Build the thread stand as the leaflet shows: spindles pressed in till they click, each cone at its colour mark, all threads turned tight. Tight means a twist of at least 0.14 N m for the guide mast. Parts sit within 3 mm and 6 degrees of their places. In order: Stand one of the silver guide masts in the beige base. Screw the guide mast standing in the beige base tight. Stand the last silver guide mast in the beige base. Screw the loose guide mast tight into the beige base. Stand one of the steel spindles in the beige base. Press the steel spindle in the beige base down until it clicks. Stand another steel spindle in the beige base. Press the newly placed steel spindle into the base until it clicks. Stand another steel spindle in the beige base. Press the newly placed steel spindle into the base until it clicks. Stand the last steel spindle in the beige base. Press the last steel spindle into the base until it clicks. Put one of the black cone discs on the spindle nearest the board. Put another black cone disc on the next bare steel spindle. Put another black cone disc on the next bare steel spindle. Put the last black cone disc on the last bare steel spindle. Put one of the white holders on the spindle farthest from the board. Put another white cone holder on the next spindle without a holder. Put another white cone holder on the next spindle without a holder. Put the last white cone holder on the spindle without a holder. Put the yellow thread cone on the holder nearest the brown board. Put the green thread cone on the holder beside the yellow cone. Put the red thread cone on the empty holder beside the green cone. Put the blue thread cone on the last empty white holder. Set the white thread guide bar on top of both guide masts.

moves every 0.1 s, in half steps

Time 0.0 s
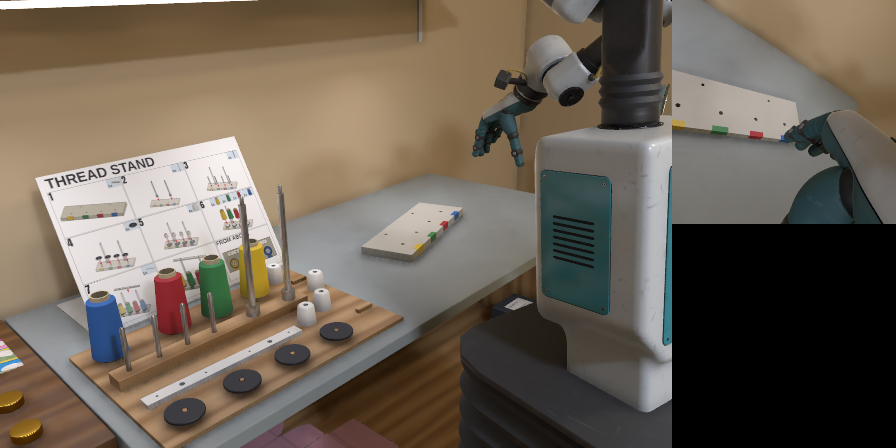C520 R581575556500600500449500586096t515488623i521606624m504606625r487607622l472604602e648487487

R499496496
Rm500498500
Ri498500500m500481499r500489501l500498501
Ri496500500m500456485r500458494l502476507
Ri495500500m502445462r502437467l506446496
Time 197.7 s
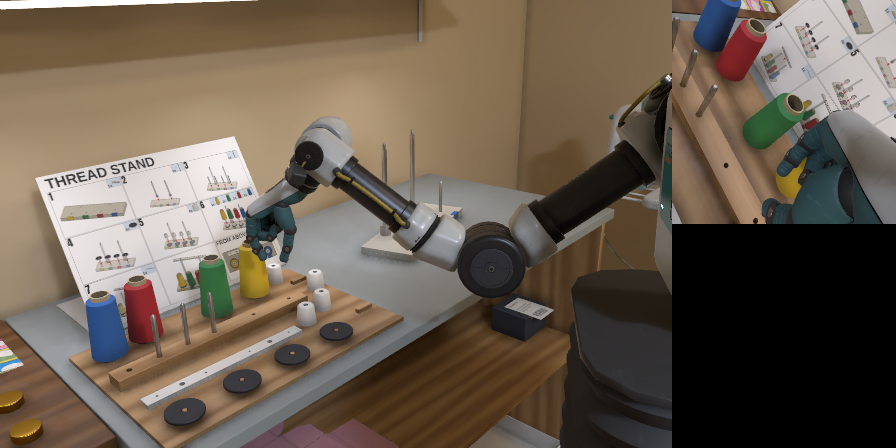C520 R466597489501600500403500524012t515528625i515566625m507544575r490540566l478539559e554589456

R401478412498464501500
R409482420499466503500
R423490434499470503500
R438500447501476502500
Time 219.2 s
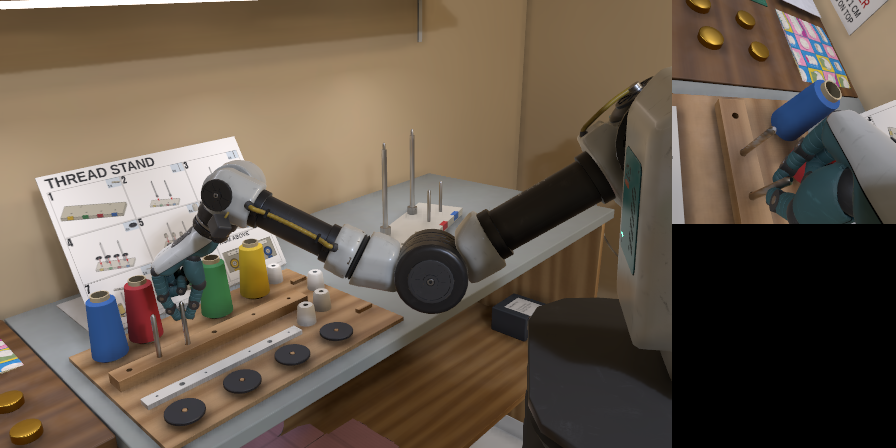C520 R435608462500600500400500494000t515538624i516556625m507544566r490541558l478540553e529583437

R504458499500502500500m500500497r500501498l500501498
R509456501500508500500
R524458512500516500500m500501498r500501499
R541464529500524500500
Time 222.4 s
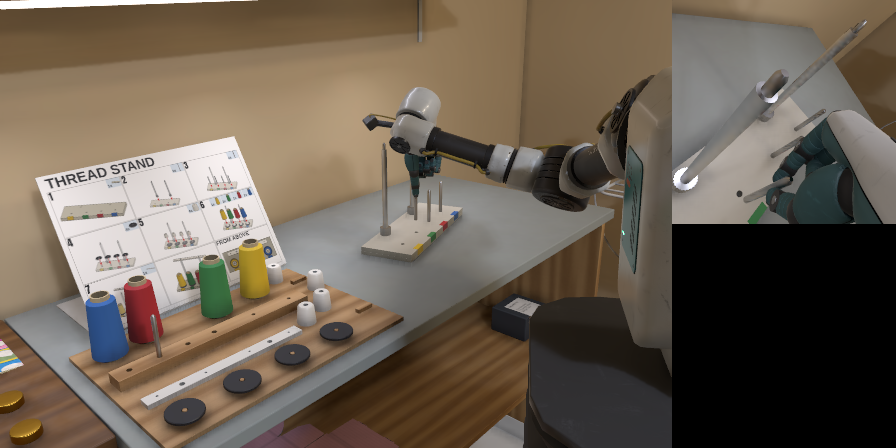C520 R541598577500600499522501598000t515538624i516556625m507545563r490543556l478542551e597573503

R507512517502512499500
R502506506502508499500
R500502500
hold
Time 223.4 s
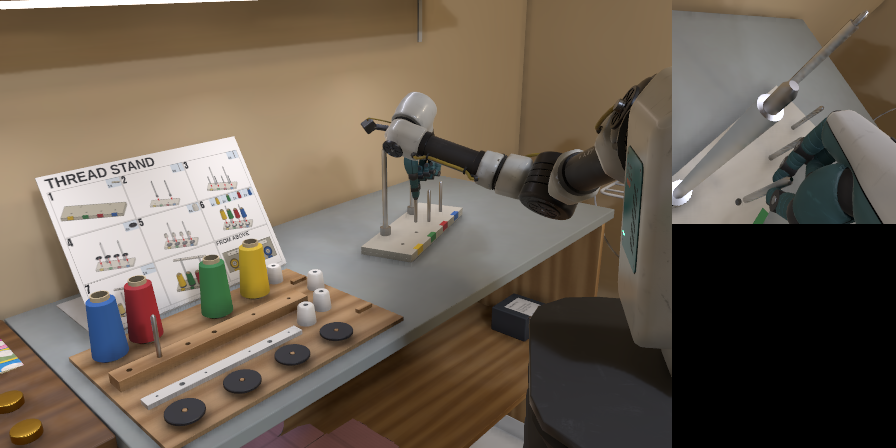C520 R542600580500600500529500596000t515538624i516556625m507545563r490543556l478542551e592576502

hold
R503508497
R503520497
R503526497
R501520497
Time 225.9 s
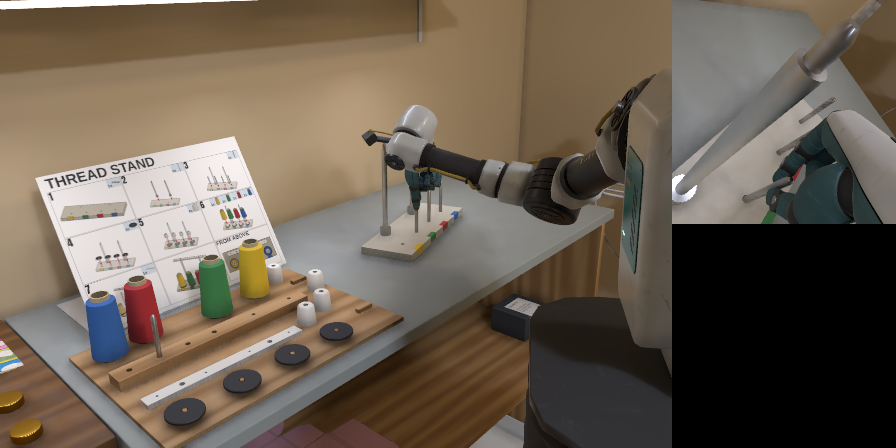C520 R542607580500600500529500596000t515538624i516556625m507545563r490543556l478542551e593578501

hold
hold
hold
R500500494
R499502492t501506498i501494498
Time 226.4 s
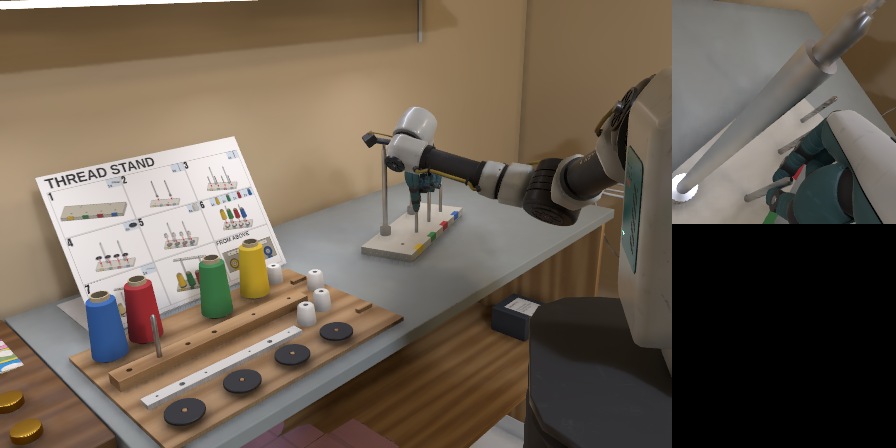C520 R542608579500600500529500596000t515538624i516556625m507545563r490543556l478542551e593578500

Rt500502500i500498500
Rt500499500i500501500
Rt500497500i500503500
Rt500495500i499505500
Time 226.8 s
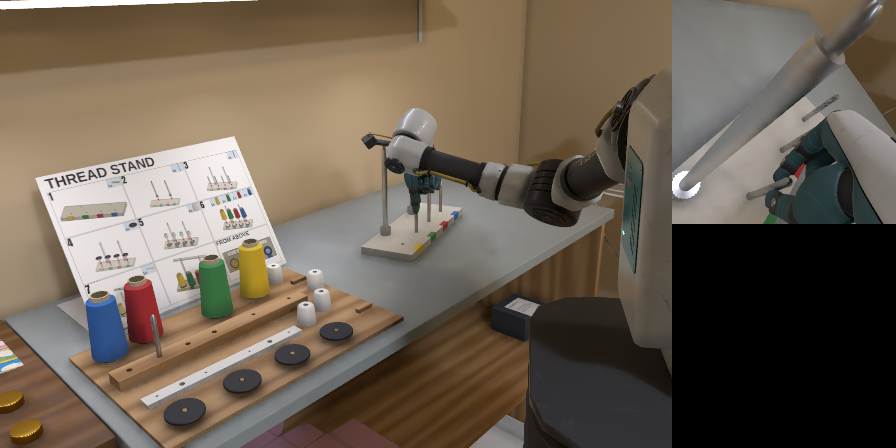C520 R542608579500600500529500596001t515535624i516558625m507545563r490543556l478542551e593578500

Ri499504500
Rt500497500m500499504r500499504l501499503
Rt500498500i500502500r500499503l500499503
Rm500499508r500498506l501498506
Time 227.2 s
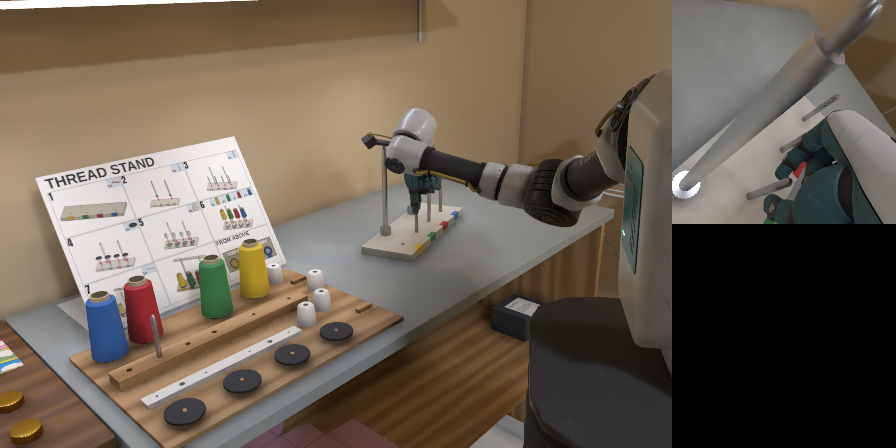C520 R542608579500600500529500596007t515531624i515563625m507544566r490542559l478541553e593578500

Rm500500505r500499504l500499503
R499496498t500499500m499501504l500500503
R489492500m499500502r500500502l500500502
R478488500m500500502r500500502
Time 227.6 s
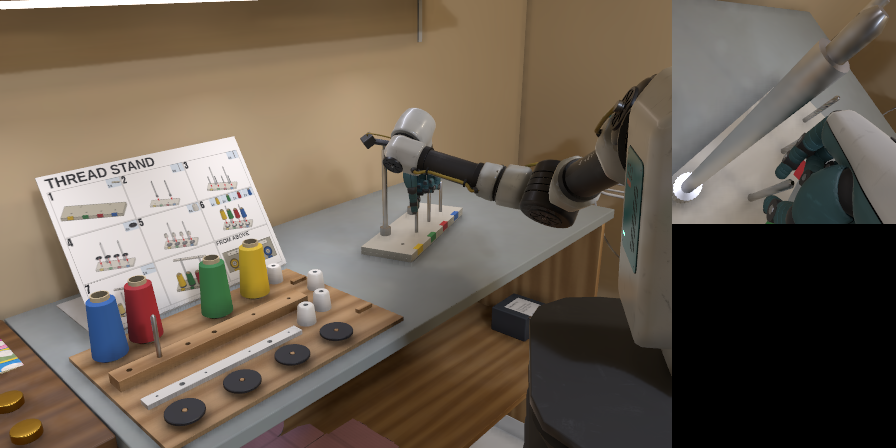C520 R541608580500600500529500596008t515530624i516563625m506544572r490541563l478540558e591579500

R471494492m500500502r500500502
R472504483m500500502r500500502l501500501
R482516481
R493520488
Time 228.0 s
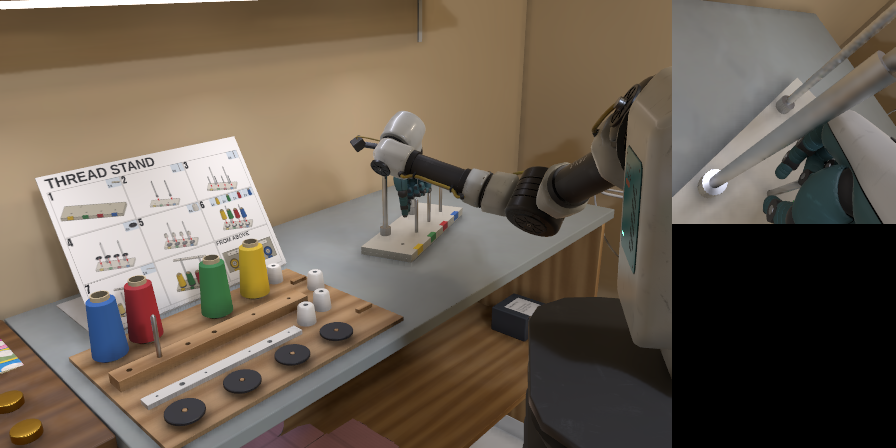C520 R536609577500600500529500596008t515530624i516563625m506544574r490541565l479540559e585581498

R500518494r500500501l500499501
R501514497
R500512496
R500516496m500500501
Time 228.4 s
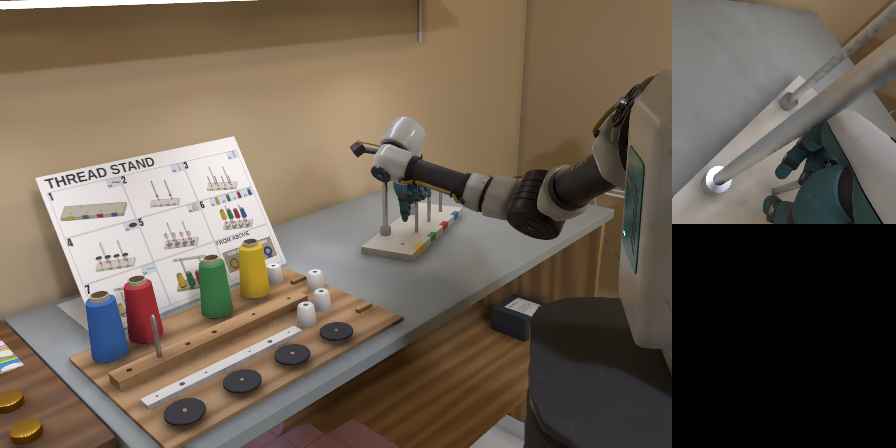C520 R536612577500600501529499596008t515530624i516563625m506544573r491541565l479539560e585582497

R500520496r499499501
R501522497
hold
Rm500500502
hold
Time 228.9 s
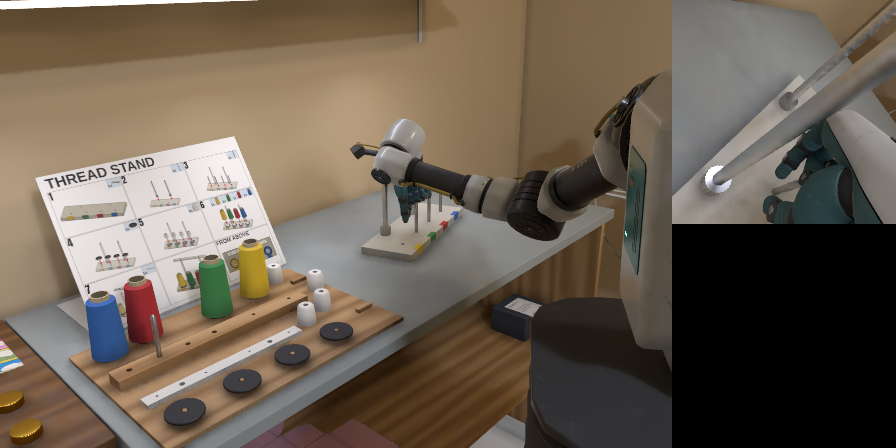C520 R536612577501600502529498596008t515530624i516563625m506543573r490540565l479539560e584583496

hold
R500502496t500498500i499502500
R500482496m500501502r500500502
R499452496
R500426496t500498500i500502500
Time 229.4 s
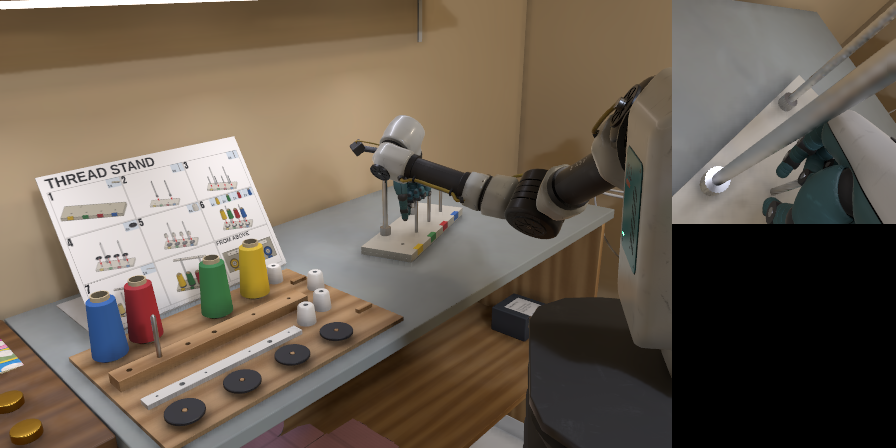C520 R536609577501600500529500596011t515529624i515565626m506544575r490540567l479539560e584582497

R500420494501498502500r500500499
R503438492m500500499
R507458484500490500500
R505472468500482500500
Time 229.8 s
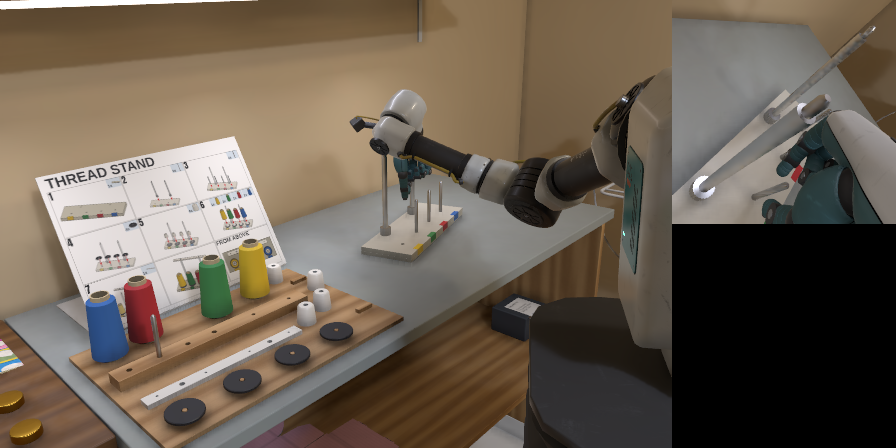C520 R536597576500600500527500596013t515527624i515566625m506544575r490540566l479539560e586577500

R502476439500474500500
R490478409498466501500
R468482386498458501500
R448488377498454501500
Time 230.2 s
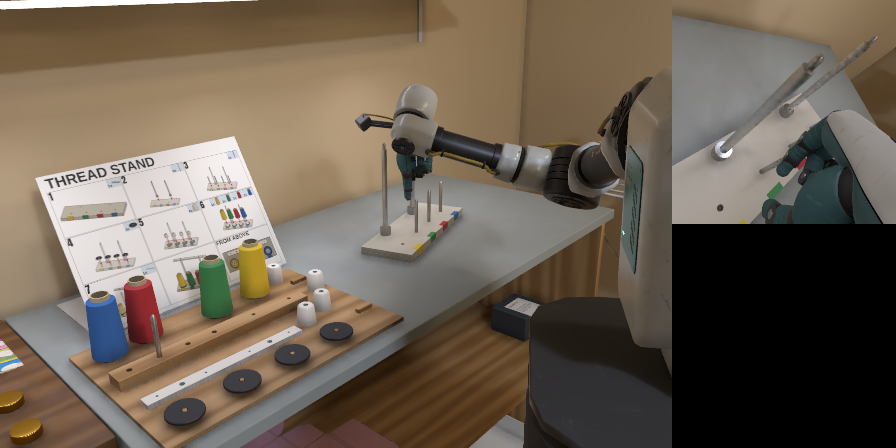C520 R535594564500600501509499600013t515527624i515566625m506544575r490540566l479539560e603572504

R427492378498454501500
R413494386498452501500
R403496394498452501500
R401496399498452501500
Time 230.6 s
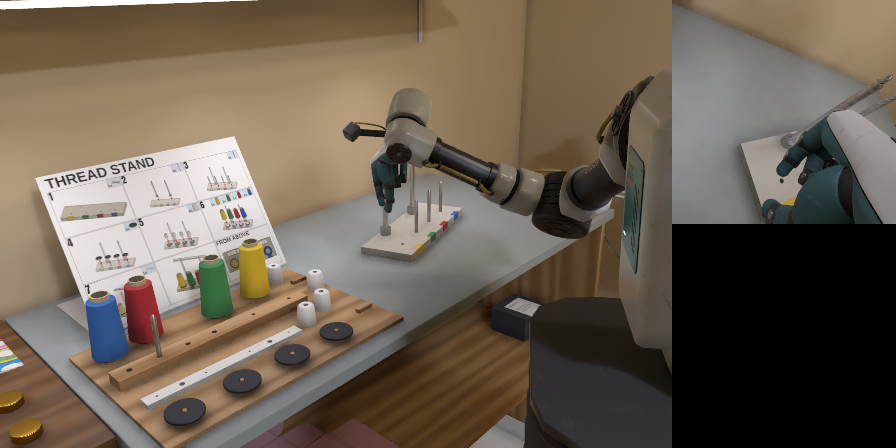C520 R521593541500600500477499597013t515527624i515566625m506544575r490540566l479539560e592586495

R400496402500454500500
R398496402500452500500
R398498402500452500500
R398496404500452500500
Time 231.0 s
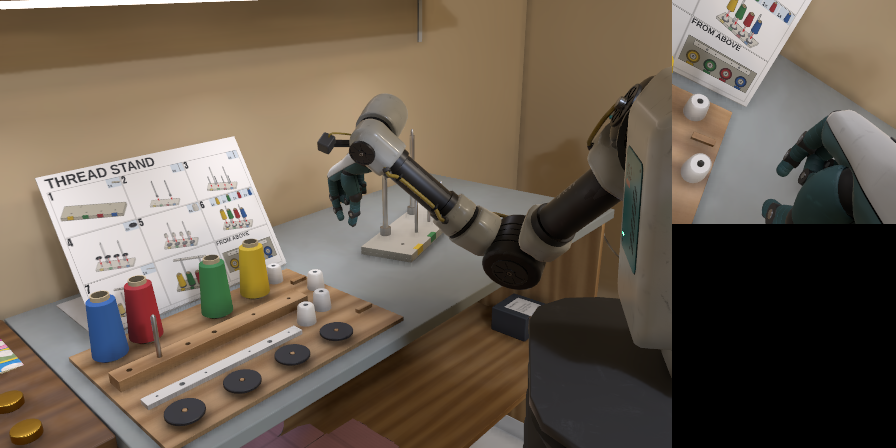C520 R498593520500600500444500583013t515527624i515566625m506544575r490540566l479539560e568597477

R400496404500452500500
R402496403500452500500
R403496400500452500500
R404494398500452500500
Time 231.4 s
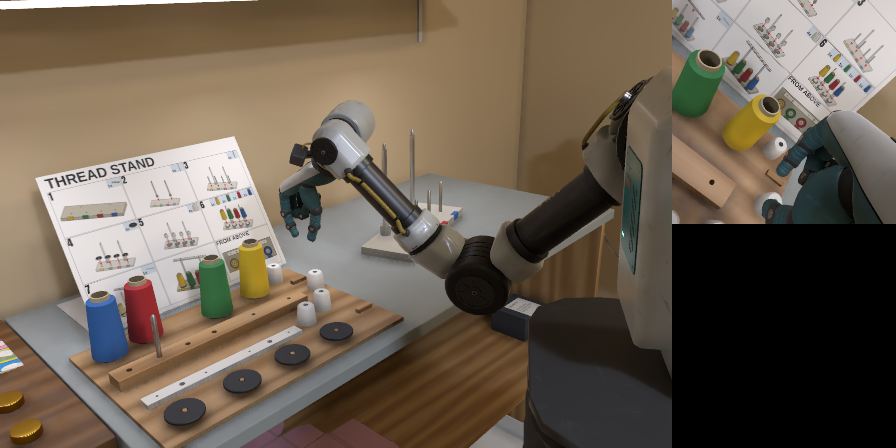C520 R479593502501600500421501561013t515527624i515566625m506544575r490540566l479539560e550597459

R404494398501454502500
R404494398501454502500
R405494400501454502500
R405494400498454501500
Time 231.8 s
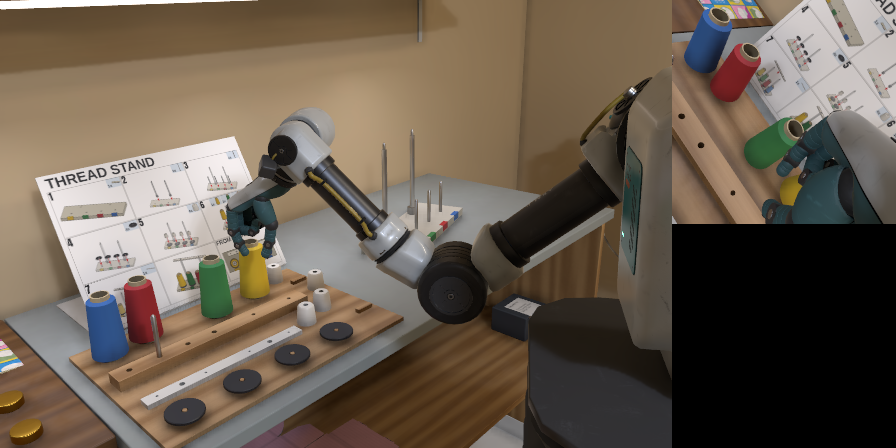C520 R460592482500600500406500533013t515527624i515566625m506544575r490540566l479539560e537592445

R404496402498454501500
R401498405499454503500
R401502412501456502500
R408506422501458502500
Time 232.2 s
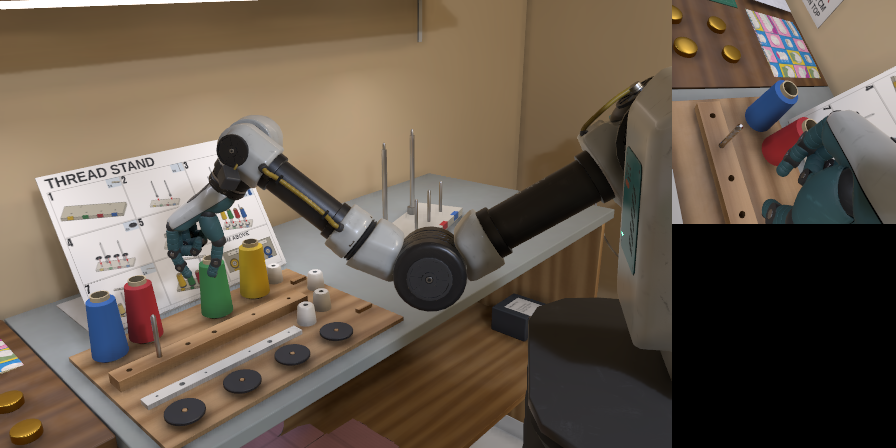C520 R443592466500600500400500506013t515527624i515566625m506544575r490540566l479539560e528581436

R421512434501462502500
R439516453499468503500
R461518472498478501500
R480516488499486503500
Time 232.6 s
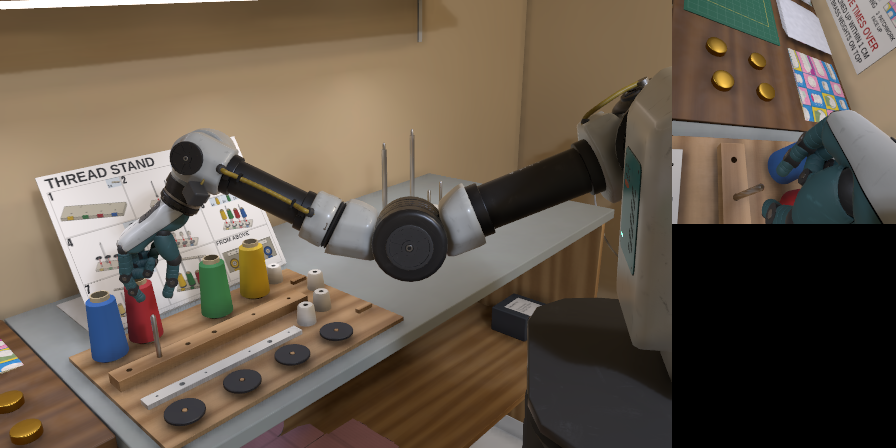C520 R427596453501600500402501480013t515527624i515566625m506544575r490540566l479539560e521570435

R494510496
hold
R502498499500500500500
hold
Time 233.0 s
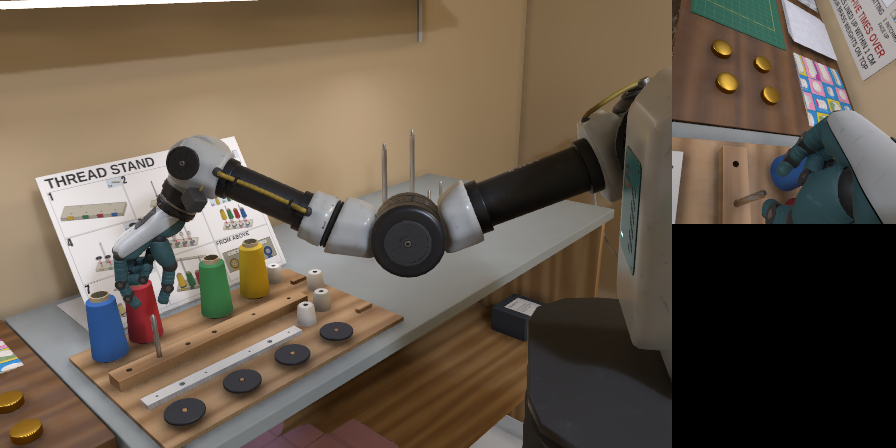C520 R426597453500600500403500477013t515527624i515566625m506544575r490540566l479539560e521569436

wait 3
R503496497
R504496499
hold
hold
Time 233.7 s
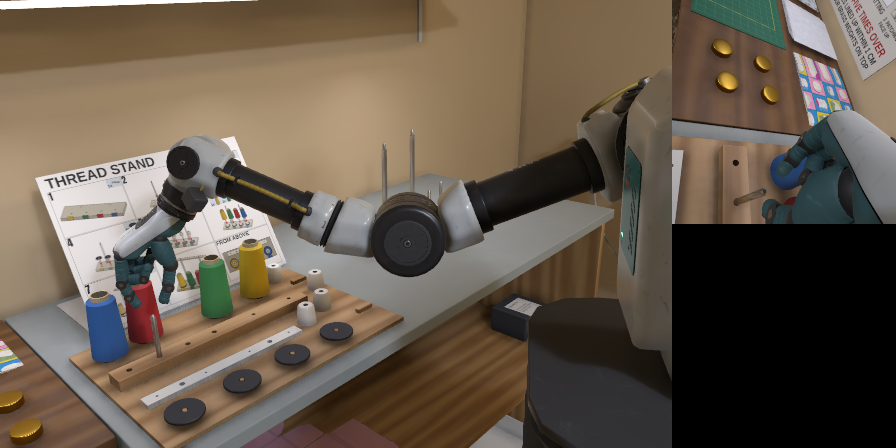C520 R426597453500600500403500477013t515527624i515566625m506544575r490540566l479539560e521569436

R501512497
R501528497
R504544499
R504546499t500501500i500499500
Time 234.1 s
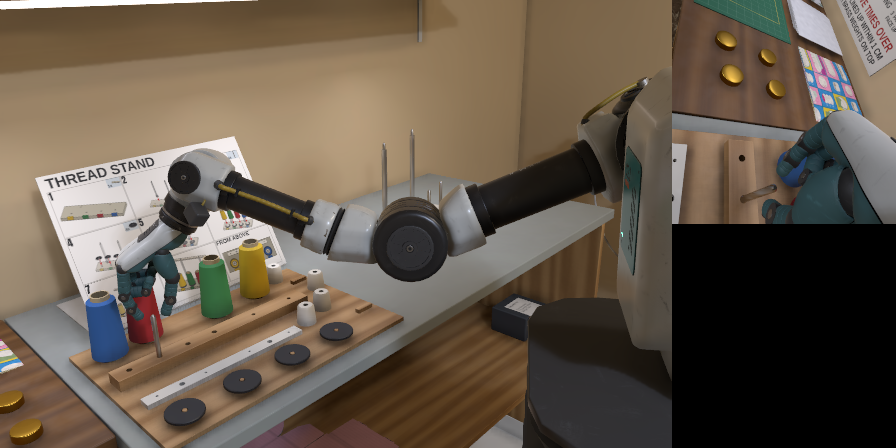C520 R426604454500600500403500477013t515527624i515566625m506544575r490540566l479539560e522571436

R502538499t501505499i501495499m500499499r500500499l500500499
R501526497t500503500i500497500m500499500r500501500l500501500
R501510497t500503499i500497499m500500499r500500499
Rt500500501i499501501m500500501r500500501l500500501
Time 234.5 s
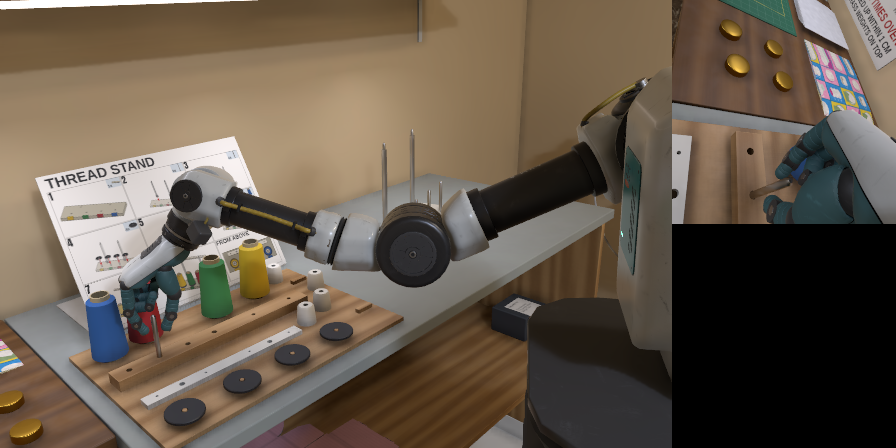C520 R426609454500600500403500477007t515531624i515562625m506544574r490540566l478539560e523573436

Rt500502500i500497500m500500499r500500499l501500500
Rt500502501m500500501r500500501
Rt500504500i501494500r500501500
Rt500504500r500500501
Rt500505500i501495500r500500499
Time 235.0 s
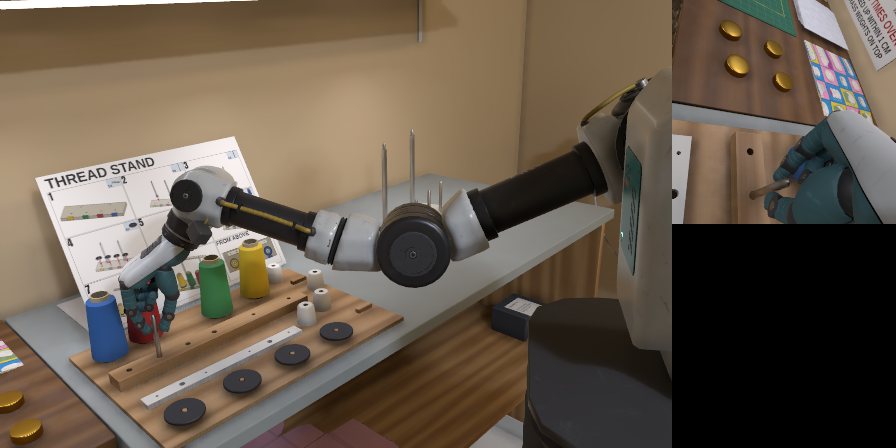C520 R426609454500600500403500477001t515534624i516558626m506543575r490541566l479539560e523573436

Rt500504500i501495500r500499500
Rt500501500i500496500
Rt500504498i500495498m500500499r500500499
Rt501509497i501491496m500500497r500500497l500500497
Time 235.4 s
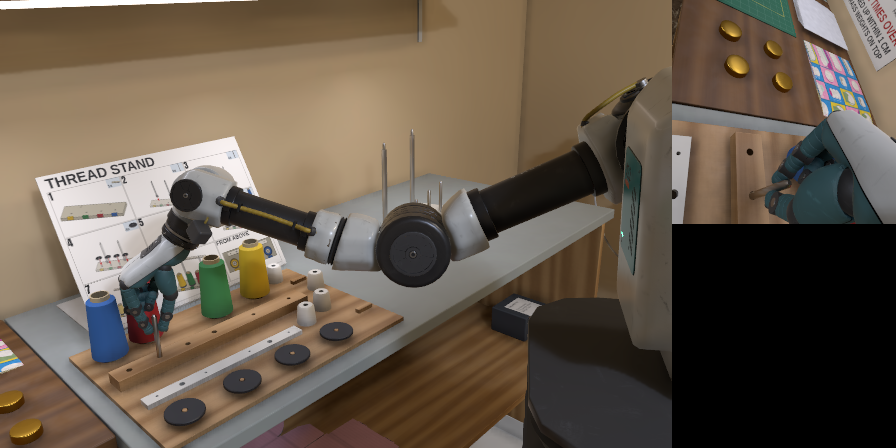C520 R426609454500600500403500477000t515535625i516555626m506544575r490540566l479539559e523573436

Ri501493497
Rt501510497i501492497m500500497r500500497
Rm500500497r500500497l501500498
Rt501508498i501493498m500500497r500500497l501501498
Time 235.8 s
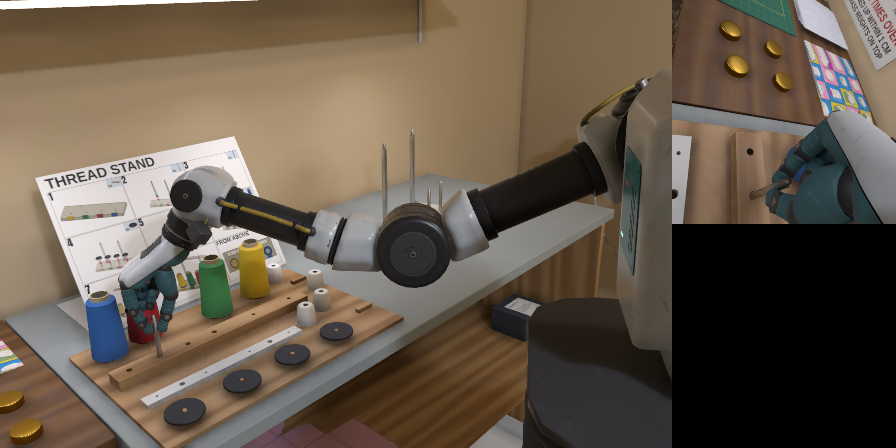C520 R426609454500600500403500477000t515537624i516555625m506544571r490540562l479539556e523573436

Rt501505499i501495499m500500497r500500497l500500498
R501494497t501504499i501495499m500500497r500501498l500501498
R501484497
R501470497r499502500l500501500
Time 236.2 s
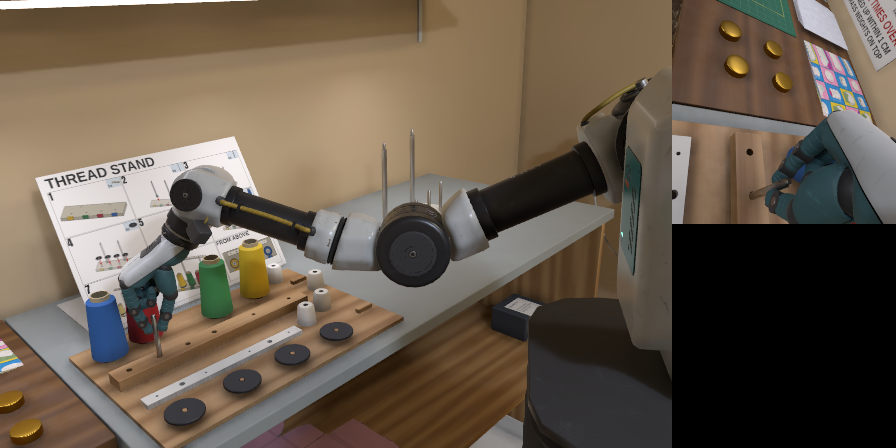C520 R426608454500600500403500477000t515536624i516555626m506544567r490540559l479541554e523573436

R504458500500502500500
R510456505500508500500
R526462518500516500500m500500501r500500501l500499501
R543468533500524500500
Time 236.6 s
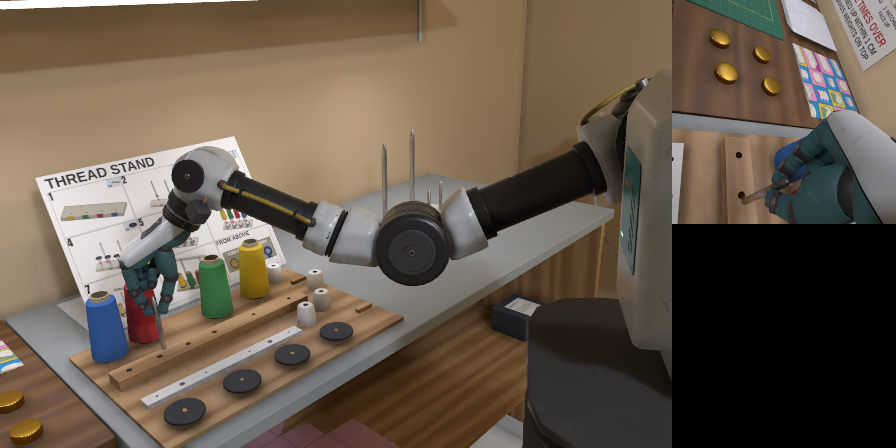C520 R428601455500600500402500482000t515536624i516555626m506544567r490541560l478541554e523573436

R562474555500530500500
R577478571502534499500
R585484581501536497500t501506498i501494498r500500499
R588486582499536498500t501507498m500500499l501500499
